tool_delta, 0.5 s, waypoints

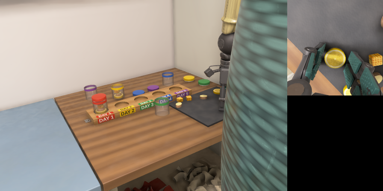R 282 420 840, 0 100 1, 38 0 93, 52. Base. Camera 447, -3 40 92, 100 8 0

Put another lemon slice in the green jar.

R500500500500500500489 B500500500
